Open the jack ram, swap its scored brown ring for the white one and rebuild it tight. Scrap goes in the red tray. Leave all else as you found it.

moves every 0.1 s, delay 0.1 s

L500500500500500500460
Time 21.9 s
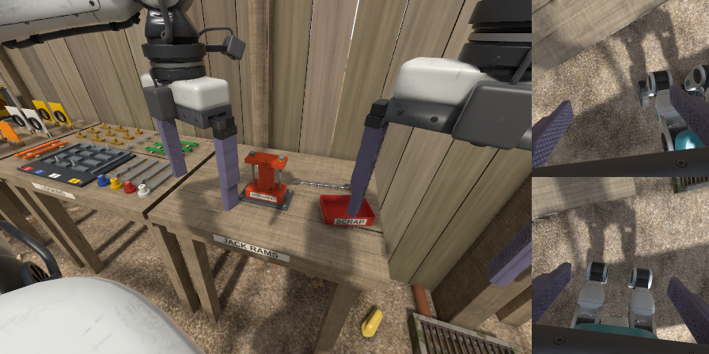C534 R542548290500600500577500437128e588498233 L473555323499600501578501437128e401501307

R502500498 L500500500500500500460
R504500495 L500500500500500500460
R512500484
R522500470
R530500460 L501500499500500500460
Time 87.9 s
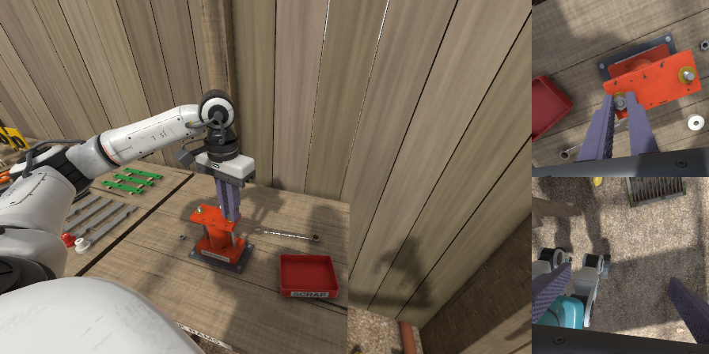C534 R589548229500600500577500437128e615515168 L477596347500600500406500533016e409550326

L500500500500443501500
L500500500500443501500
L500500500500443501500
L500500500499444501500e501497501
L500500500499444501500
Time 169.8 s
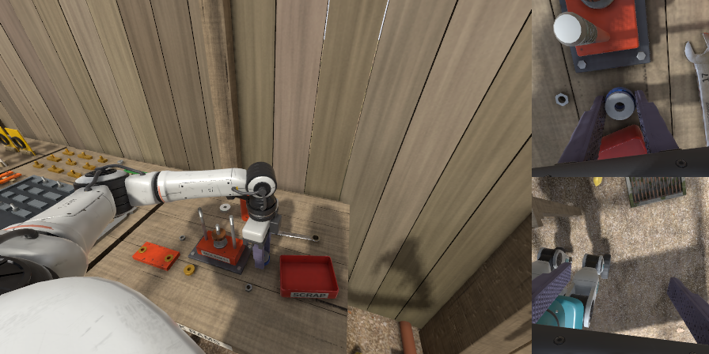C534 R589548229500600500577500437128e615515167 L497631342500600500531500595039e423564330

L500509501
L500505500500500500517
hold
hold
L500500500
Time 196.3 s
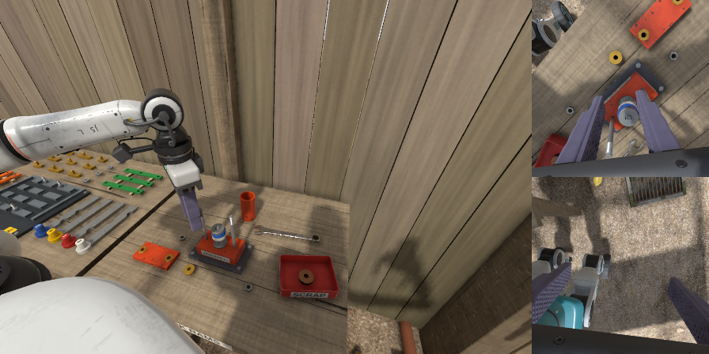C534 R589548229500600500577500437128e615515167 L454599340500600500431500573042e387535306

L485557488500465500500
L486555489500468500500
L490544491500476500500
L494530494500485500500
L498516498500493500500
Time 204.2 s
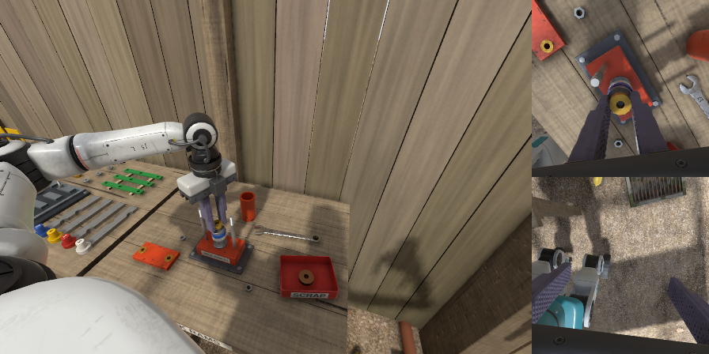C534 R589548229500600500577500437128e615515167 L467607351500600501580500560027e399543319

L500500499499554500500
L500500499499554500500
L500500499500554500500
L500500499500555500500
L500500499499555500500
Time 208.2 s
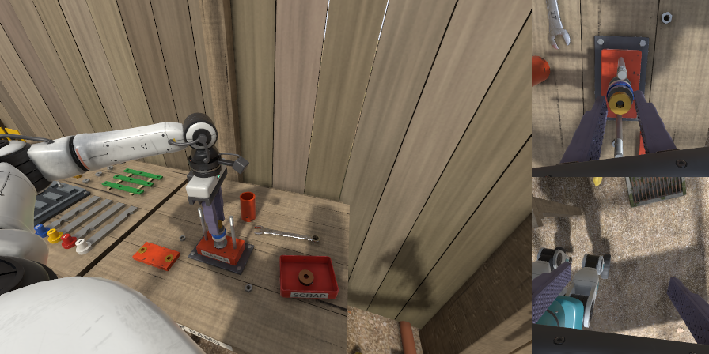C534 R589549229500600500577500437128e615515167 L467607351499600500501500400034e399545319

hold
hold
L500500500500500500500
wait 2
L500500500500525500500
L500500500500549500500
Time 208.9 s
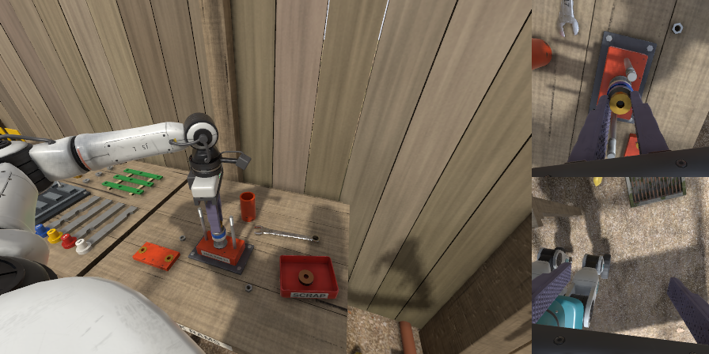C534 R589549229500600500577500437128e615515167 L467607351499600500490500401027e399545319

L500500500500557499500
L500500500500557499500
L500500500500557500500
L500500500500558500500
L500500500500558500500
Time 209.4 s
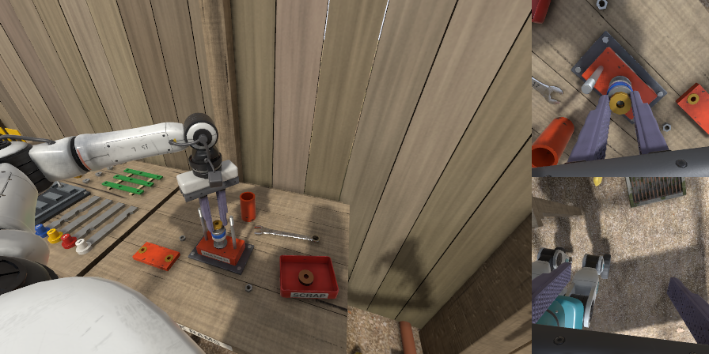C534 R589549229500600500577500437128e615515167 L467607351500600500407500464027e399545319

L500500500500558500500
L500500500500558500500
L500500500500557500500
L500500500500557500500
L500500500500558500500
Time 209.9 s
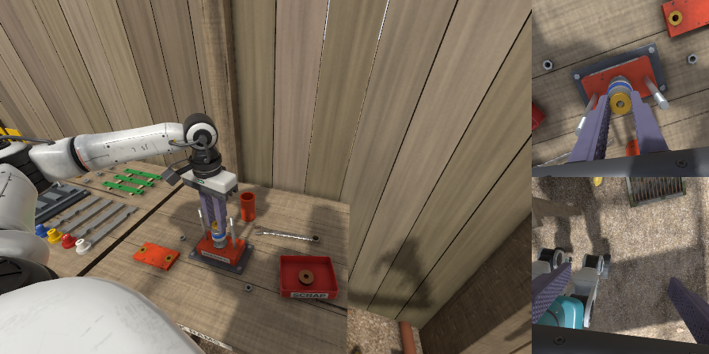C534 R589549229500600500577500437128e615515167 L467608351499600501434499575027e399545319

L501500500499558500500
L501500500499558500500
L501500500500558499500
L501500500500557499500
L501500500499557500500
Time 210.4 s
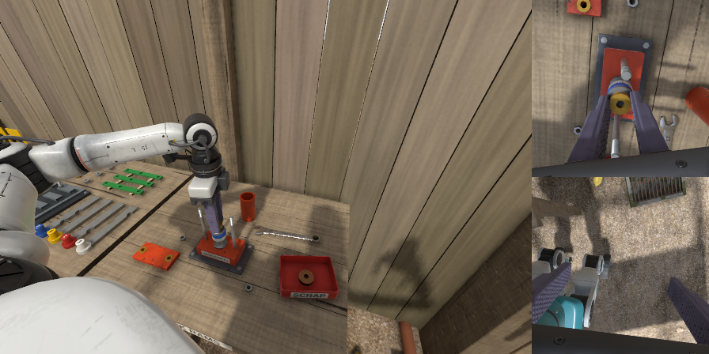C534 R589549229500600500577500437128e615515167 L467608351500600501527500596027e399545319

L501500500499558500500
L501500500500558500500
L500500500500558500500
L500500500499558500500e499496501
L500500500499557500500
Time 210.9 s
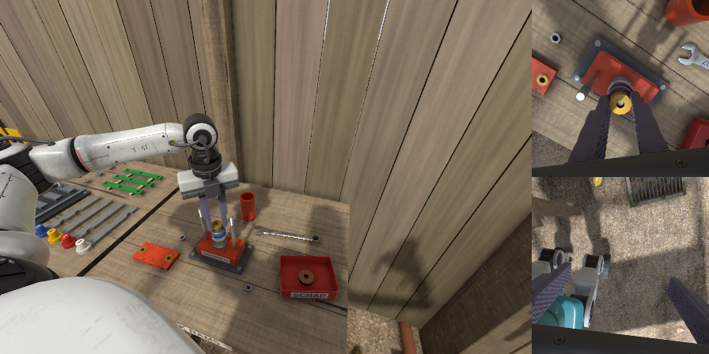C534 R589549229500600500577500437128e615515167 L467608351500600500598500519027e399545319

L500500500500557500500
L500500500500558500500
L500500500500558500500
L500500500500553500510
L500500500500533500509
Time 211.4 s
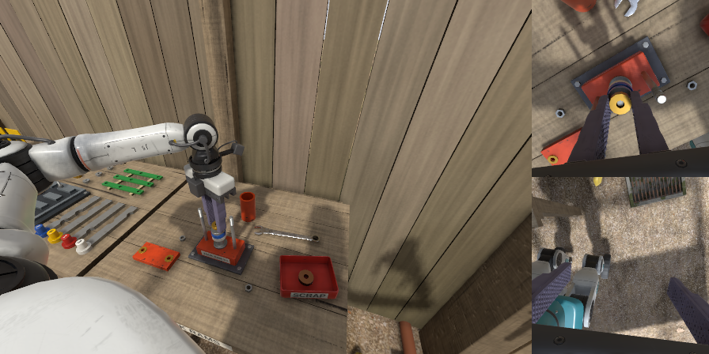C534 R589549229500600500577500437128e615515167 L467608351500600500563501422027e399545319

hold
L500500500500502500500
L500500500500496500500
L500500500500475500500
L500500500500453500500
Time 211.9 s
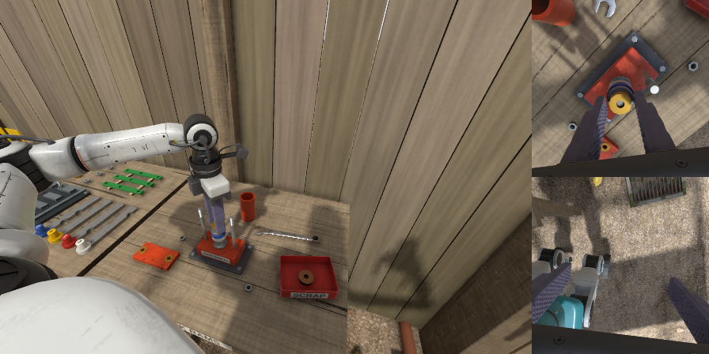C534 R589549229500600500577500437128e615515167 L467608351500600500568501426036e399545319

L500500500500444500500
L500500500500443500500
L500500500500443500500
L500500500500442500500
L500500500500442500500
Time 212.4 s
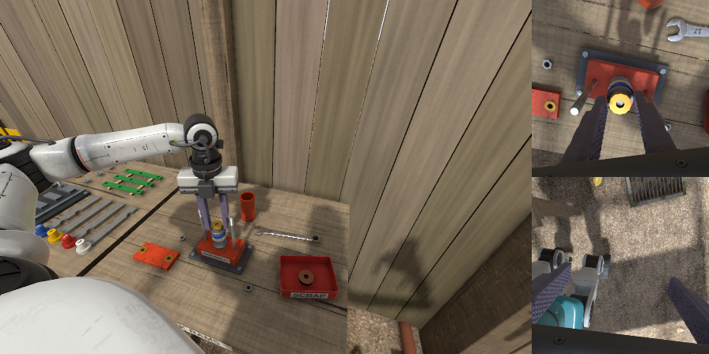C534 R589549229500600500577500437128e615515167 L467608351499600500596501526036e399545319

L500500500500443500500
L500500500500443500500
L500500500500442500500
L500500500500442500500
L500500500500443500500
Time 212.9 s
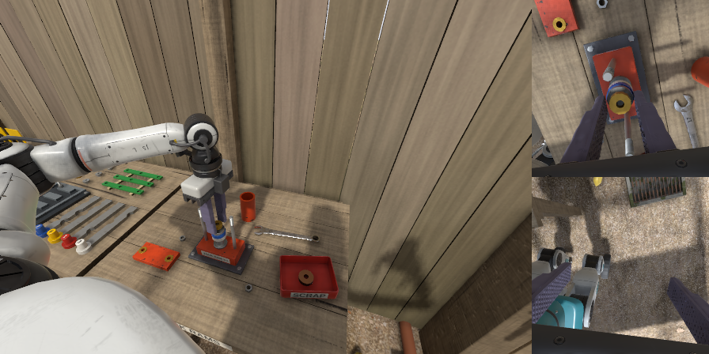C534 R589549229500600500577500437128e615515167 L467608351499600500520500598036e399546319

L500500500500443500500
L501500500500442500500
L500500500501442500500
L500500499501443500500
L500500500500443500500
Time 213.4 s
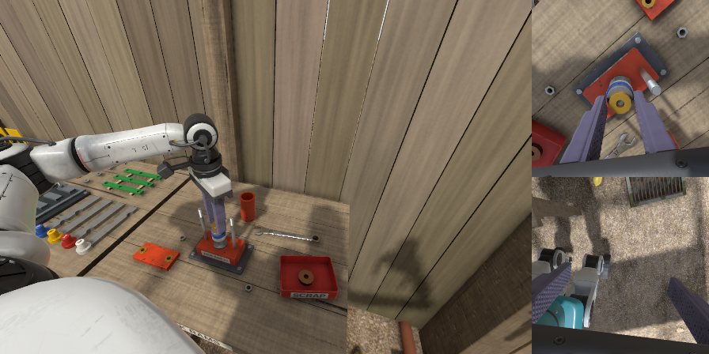C534 R589549229500600500577500437128e615515167 L467608351500600500415500553036e399546319

L500500500500442500500e500498501
L500500500500442500500
L500500500500442500500
L500500500500442500500
L500500500500443500500
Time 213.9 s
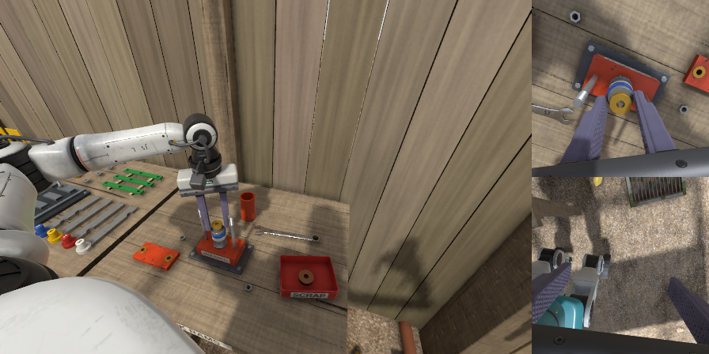C534 R589549229500600500577500437128e615515167 L467608351500600500410500457036e399545319

L500500500500443500500
L499500500500442500500
L499500500499442501500
L500500500499447500464
L501500500500467500500
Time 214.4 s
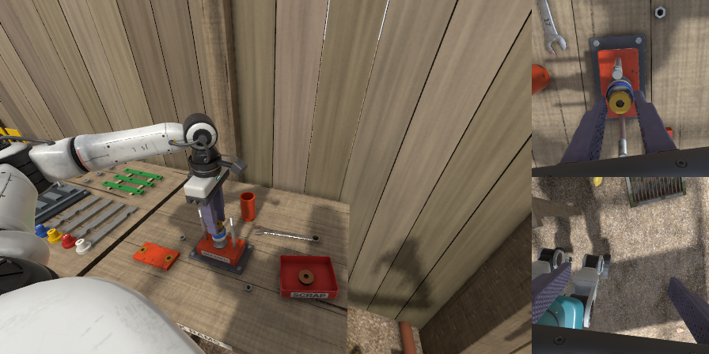C534 R589549229500600500577500437128e615515167 L467608351500600500496500400036e399545319

hold
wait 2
L500500500500500500500
hold
hold
L500500500500525500500
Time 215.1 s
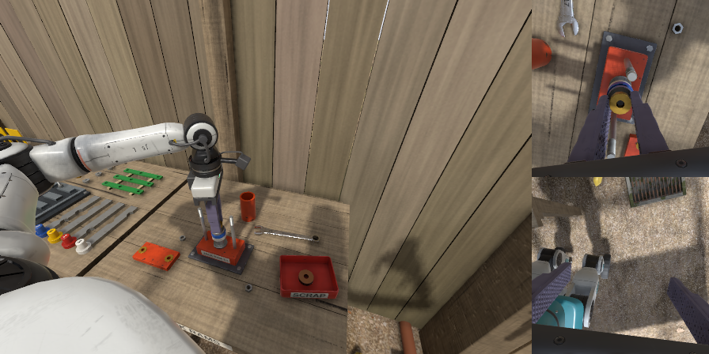C534 R589549229500600500577500437128e615515167 L467608351500600500506500400027e399545319

L500500500500549500500
L500500500500557500500
L500500500500557500500
L500500500500557500500e498496500
L500500500500558500500
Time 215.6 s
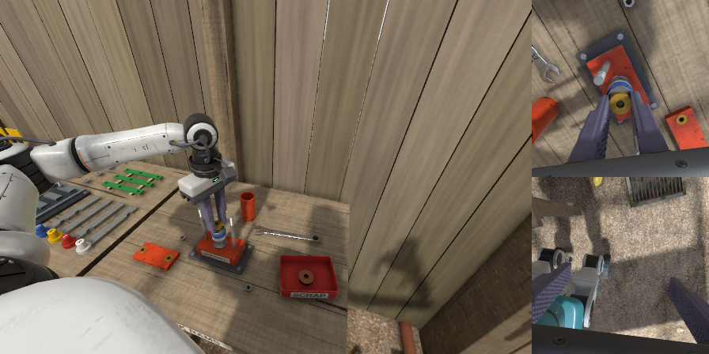C534 R589549229500600500577500437128e615515167 L467608351499600500424500435027e399545319

L500500500500558500500
L500500500500558499500
L500500500499558500500
L500500500500557500500
L500500500500557499500
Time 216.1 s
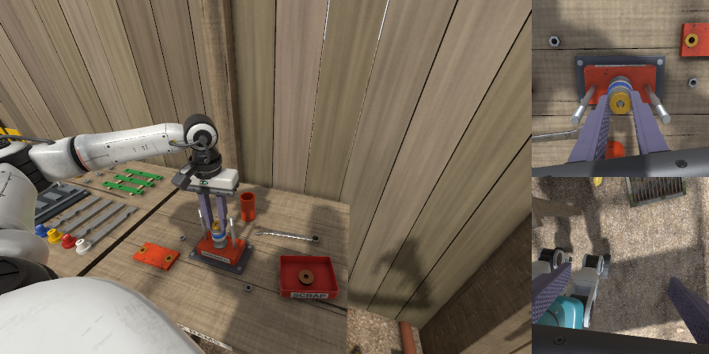C534 R589549229500600500577500437128e615515167 L467608351499600500413499549027e399545319

L500500500500558500500
L501500500500558500500
L501500500499558500500
L501500500499558500500
L500500500499557499500
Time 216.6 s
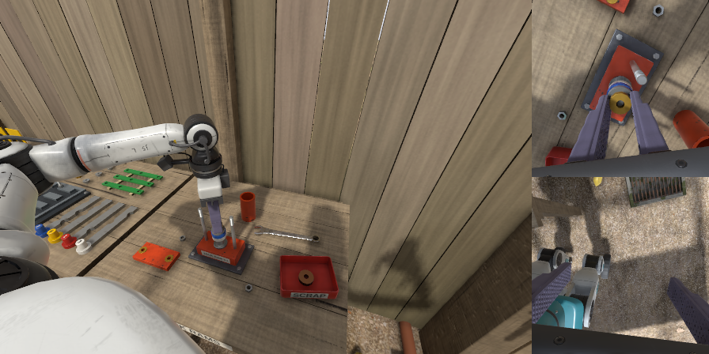C534 R589549229500600500577500437128e615515167 L467608351499600500494499600027e399545319

L500500500499557499500
L500500500500558500500
L501500500500558500500
L501500500500558500500
L500500500500558500500
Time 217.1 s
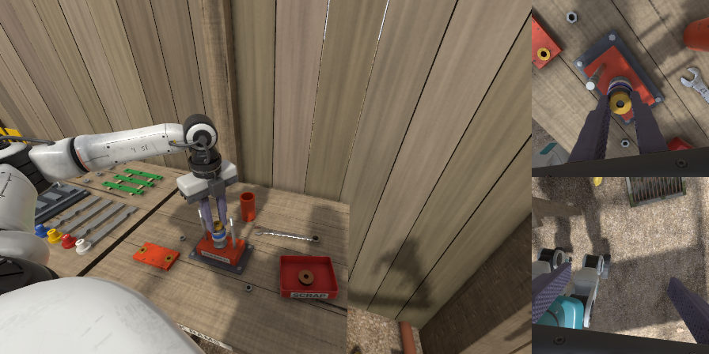C534 R589549229500600500577500437128e615515167 L467608351500600500587500550027e399545319

L500500500500557500500
L500500500500557500500
L500500500500558500500
L500500500500558500500
L500500500500554500510
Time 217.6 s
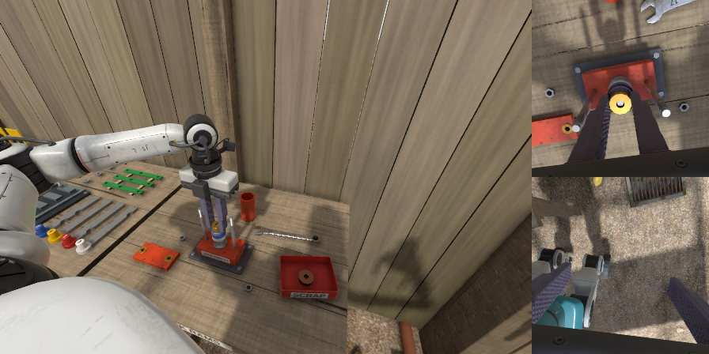C534 R589549229500600500577500437128e615515167 L467608351500600500577501436027e399546319

L500500500500533500509
L500500500500511500500
hold
L500500500500496500500
L500500500500475500500e499496501
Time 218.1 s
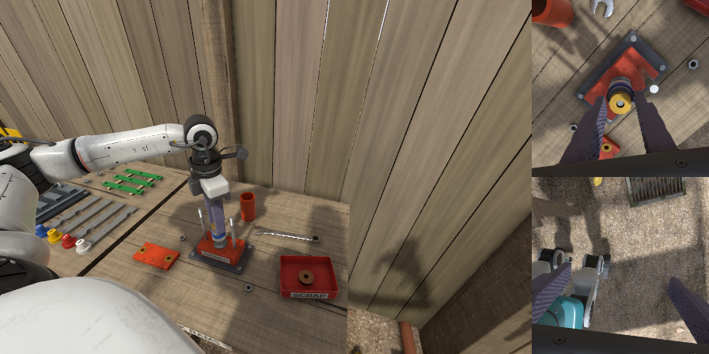C534 R589549229500600500577500437128e615515167 L467608351499600500555501417036e399546319

L500500500500453500500
L500500500500444500500
L500500499500443500500
L500500500500442500500
L500500500500442500500
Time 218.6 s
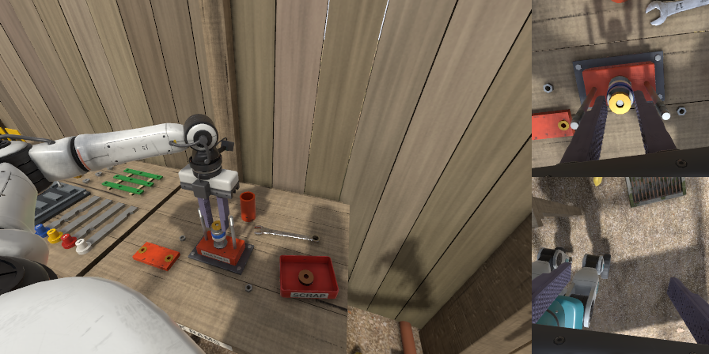C534 R589549229500600500577500437128e615515167 L467608351500600500600500493036e399545319

L500500500500443500500
L500500500500443500500
L500500500500442500500
L500500500500442500500
L500500500500443500500
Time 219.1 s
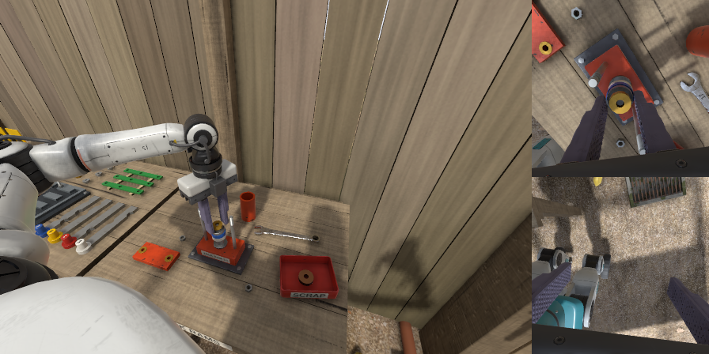C534 R589549229500600500577500437128e615515167 L467608351499600500551500586036e399545319

L500500500500443500500
L500500500500442500500
L500500500500442500500
L500500500500443500500
L500500500500443500500
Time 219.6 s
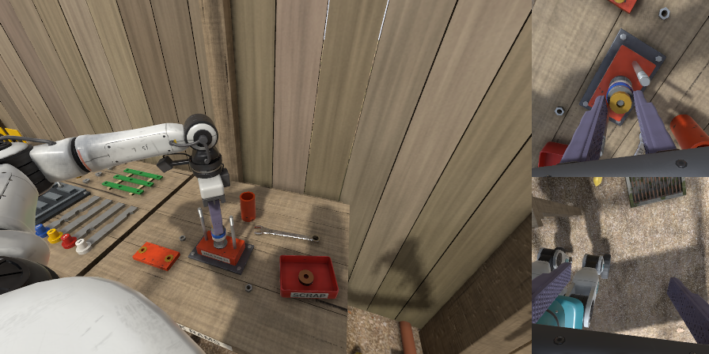C534 R589549229500600500577500437128e615515167 L467608351500600500446500584036e399545319

L500500500500442500500
L500500500500442500500
L500500500500443501500
L500500500500443501500
L500500500500442500500
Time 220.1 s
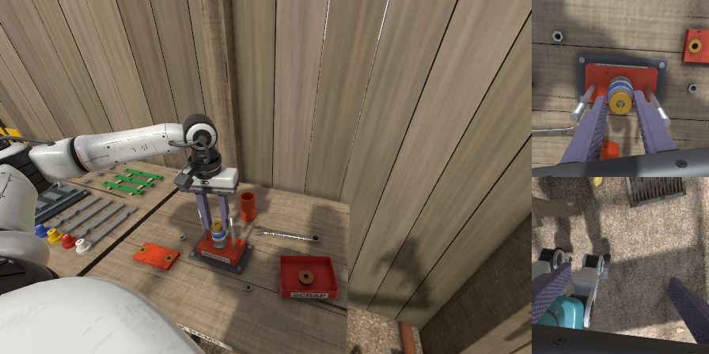C534 R589549229500600500577500437128e615515167 L467608351500600500401500489036e399546319

L500500500500442500500e498496500
L500500500500442501500
L500500500500442501500
L500500500500443500500
L500500500500447500464
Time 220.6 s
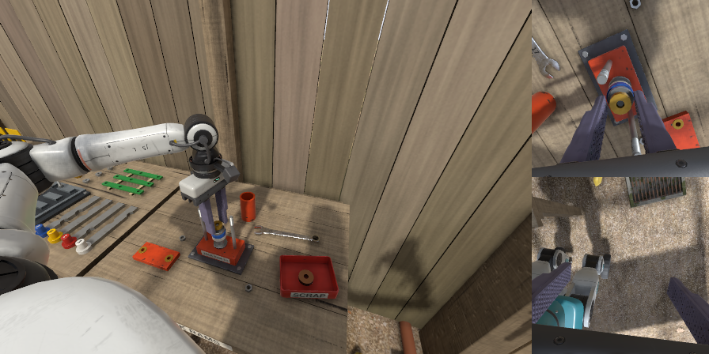C534 R589549229500600500577500437128e615515167 L467608351500600500466500406036e399545319

L500500500500467500500
L500500500500489500500
hold
hold
hold
L500500500500525500500
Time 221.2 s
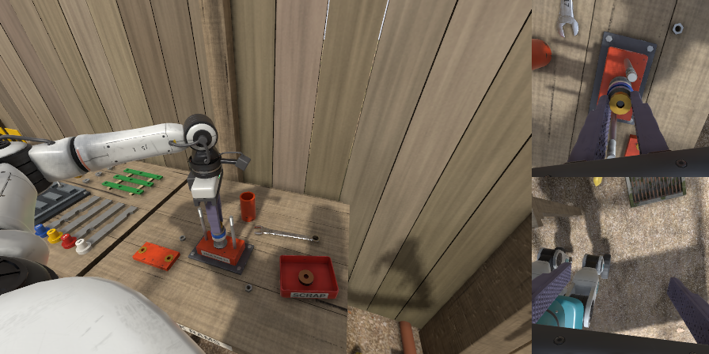C534 R589549229500600500577500437128e615515167 L467608351500600500506500400027e399545319

L500500500500549500500
L500500500500556500500
L500500500500557500500
L500500500500558500500
L500500500500558500500
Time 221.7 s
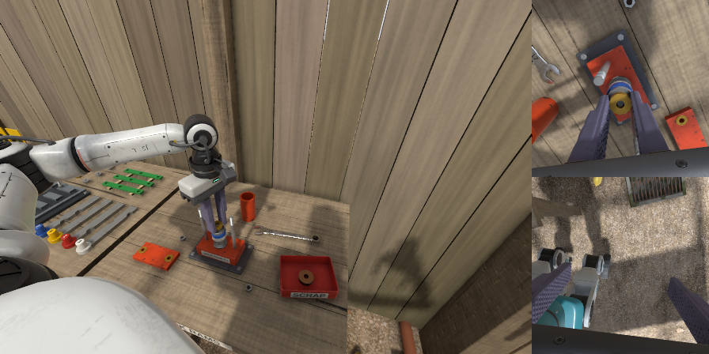C534 R589549229500600500577500437128e615515167 L467608351500600500424500435027e399545319

L500500500500558500500
L500500501500558500500
L500500501500557500500
L500500501500557500500
L500500501500558499500
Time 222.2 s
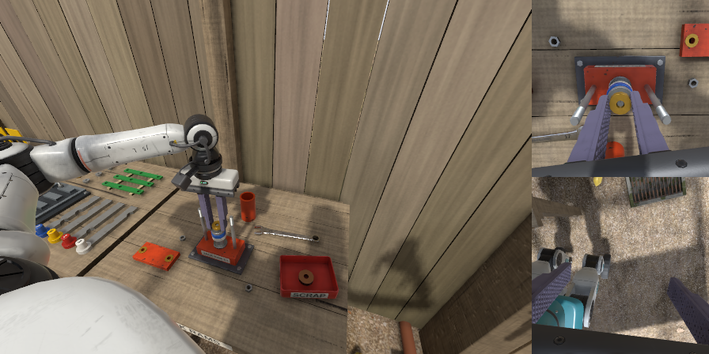C534 R589549229500600500577500437128e615515167 L467608351499600500408499539027e399545319

L501500500500558499500
L501500500500558500500
L501500500500558500500
L501500500499557500500
L501500500499557500500e499497501
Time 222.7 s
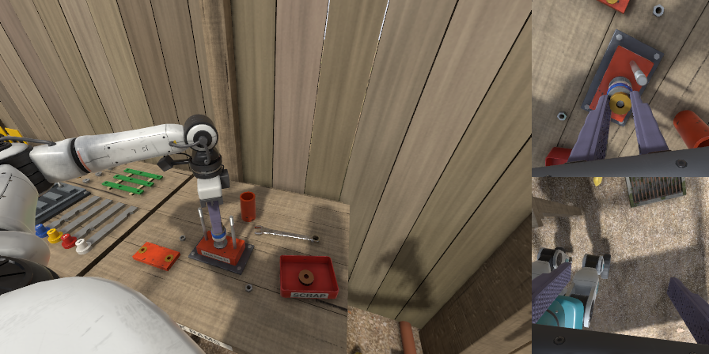C534 R589549229500600500577500437128e615515167 L467608351499600501494499600027e399546319

L501500500499558499500
L501500500499558499500
L501500500500558500500
L501500500500558500500
L501500500500558500500
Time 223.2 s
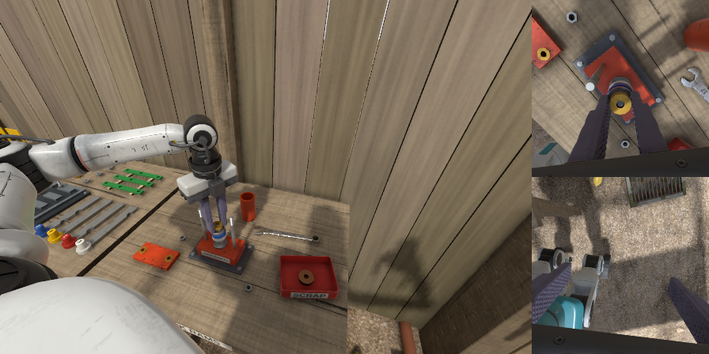C534 R589549229500600500577500437128e615515167 L467608351500600500587500550027e399545319

L501500500500557500500
L500500499500557500500
L500500499500558500500
L500500500500558500500
L500500500500554500510
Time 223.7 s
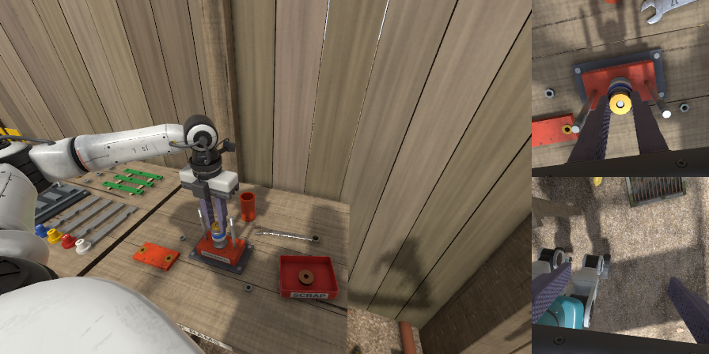C534 R589549229500600500577500437128e615515167 L467608351500600501583501445027e399545319

L500500500500533500509
L500500500500511500500
hold
hold
hold
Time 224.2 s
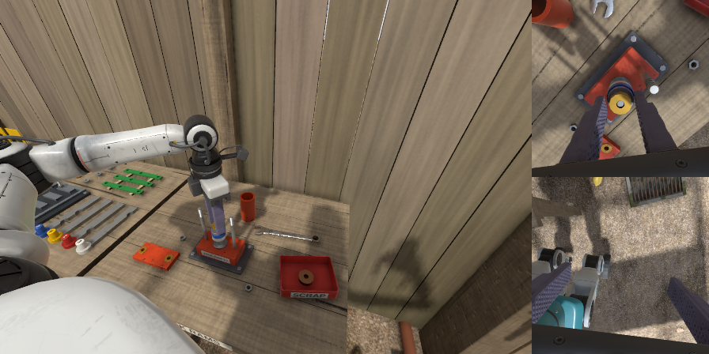C534 R589549229500600500577500437128e615515167 L467608351500600501555501416036e399545319

L500500500500496500500
L500500500500478500500
L500500500500459500500
L500500500500451500500
L500500500499449500500
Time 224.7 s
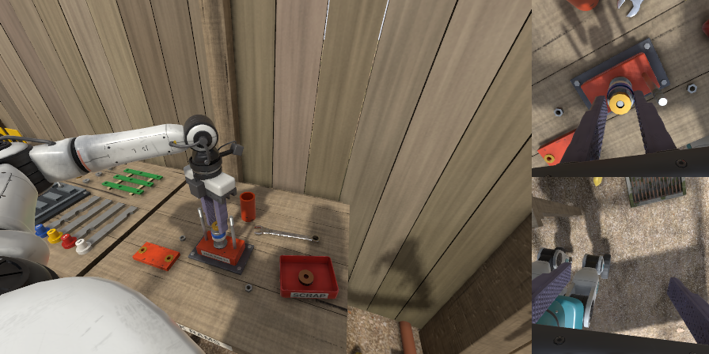C534 R589549229500600500577500437128e615515167 L467608351500600501589501455036e399545319

L500500500499449500500
L500500500500449500500
L500500500500449500500
L500500500500449500500
L500500500500449500500
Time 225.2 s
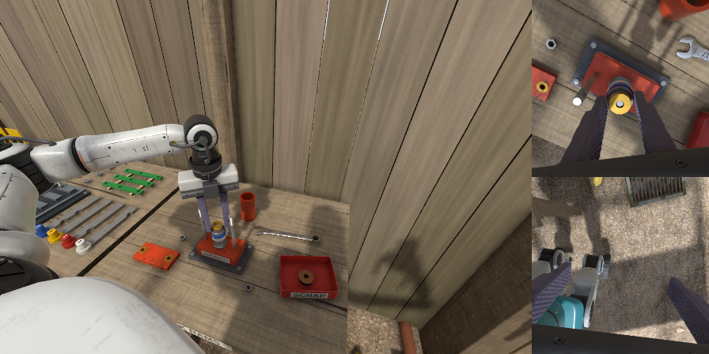C534 R589549229500600500577500437128e615515167 L467608351500600500587500549036e399546319

L500500500500449500500
L500500500500449500500
L500500500500449500500e500497501
L500500500500449501500
L500500500500449500500
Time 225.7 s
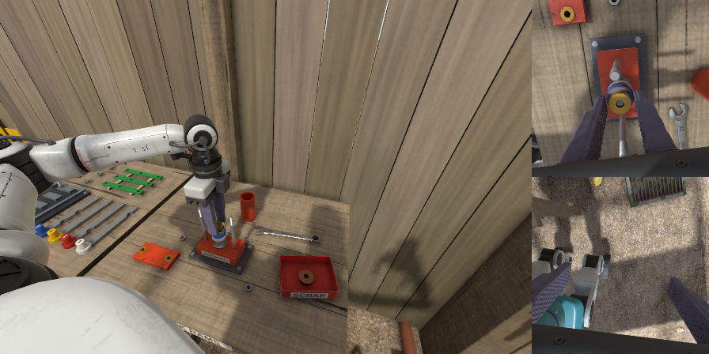C534 R589549229500600500577500437128e615515167 L467608351499600500497500600036e399545320

L500500500500449500500
L500500500500453500464
L500500500500471500500
L500500500500490500500
hold
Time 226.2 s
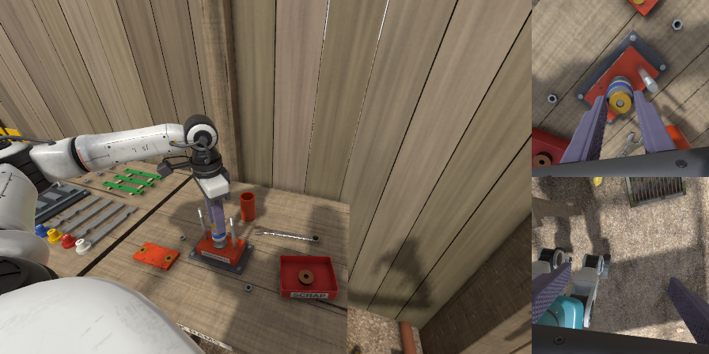C534 R589549229500600500577500437128e615515167 L467608351500600500445500583028e399545319

hold
hold
L500500500500504500500
L500500500500522500500
L500500500500542500500
L500500500500551500500
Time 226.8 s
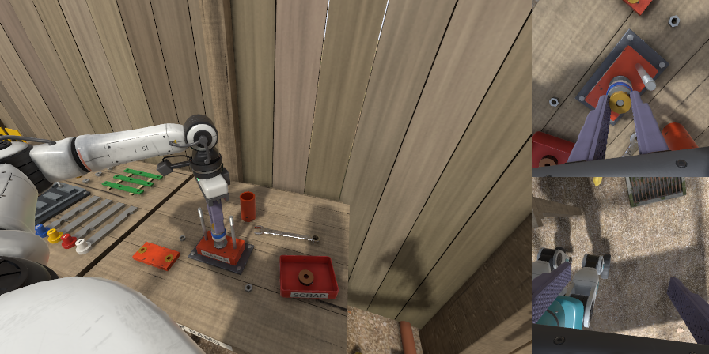C534 R589549229500600500577500437128e615515167 L467608351500600500466500594027e399545319

L500500500500552500500
L500500500500552500500
L500500500500552500500
L500500500500552499500
L500500500500552499500
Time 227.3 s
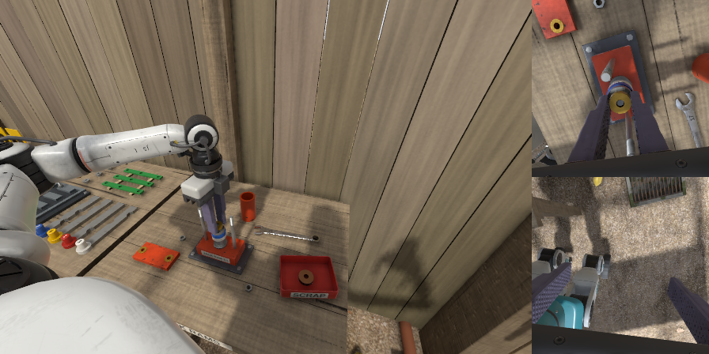C534 R589549229500600500577500437128e615515167 L467608351500600500569500573027e399545319

L500500500500552500500
L500500501500552500500
L500500501500552500500
L500500501500552499500
L500500501500552499500
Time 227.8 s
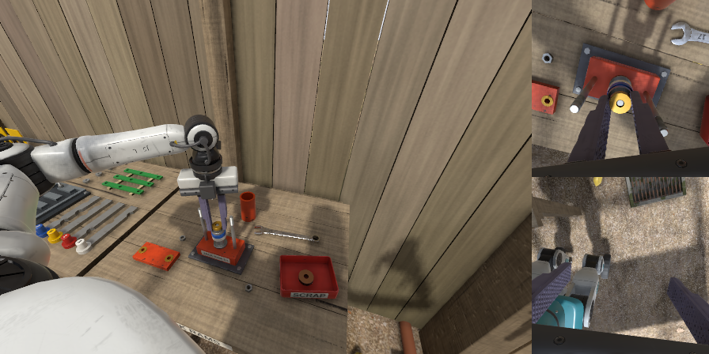C534 R589549229500600500577500437128e615515167 L467608351499600500600501492027e399546319

L500500501500548499500
L500500500500531500500
L500500499
hold
hold
